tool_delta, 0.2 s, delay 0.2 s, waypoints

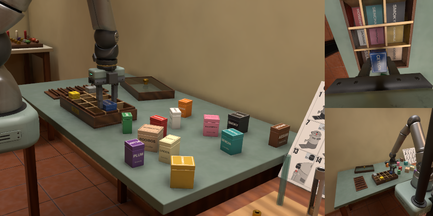R -171 345 1098, 0 100 0, 79 0 61, 41. Base. Camera 411, 1 31 95, 100 -4 0

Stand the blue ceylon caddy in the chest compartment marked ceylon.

R500500499500500501509 B500500500
